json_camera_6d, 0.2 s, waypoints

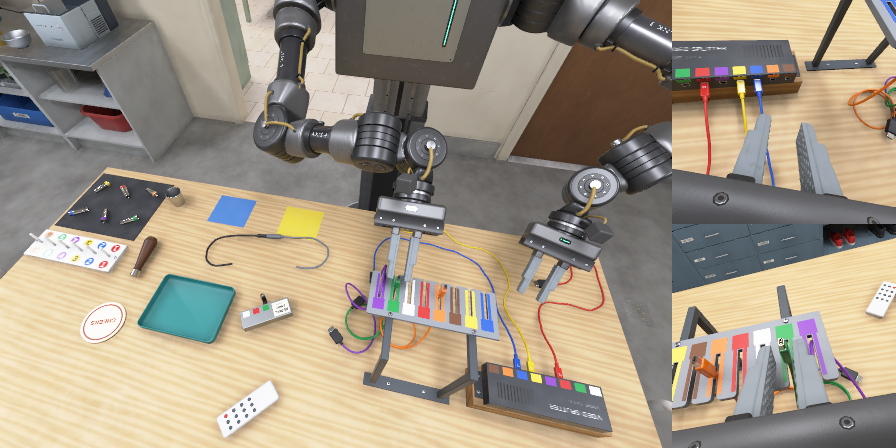R 106 82 518, -18 98 -8, -98 -17 12, 17. L 370 127 583, -41 90 12, -85 -42 32, 24. Base. Camera 693, 0 -60 -80
{"right": {"position": [0.106, 0.082, 0.518], "rotation": [-0.106, -0.102, -0.989, -0.977, -0.172, 0.123], "gripper": 0.017}, "left": {"position": [0.370, 0.127, 0.583], "rotation": [-0.341, -0.026, -0.940, -0.847, -0.425, 0.319], "gripper": 0.024}, "base": [0.000, 0.000, 0.000]}

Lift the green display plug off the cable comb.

{"right": {"position": [0.104, 0.091, 0.518], "rotation": [-0.107, -0.102, -0.989, -0.978, -0.168, 0.123], "gripper": 0.017}, "left": {"position": [0.370, 0.126, 0.583], "rotation": [-0.342, -0.026, -0.939, -0.847, -0.425, 0.320], "gripper": 0.024}, "base": [0.000, 0.000, 0.000]}
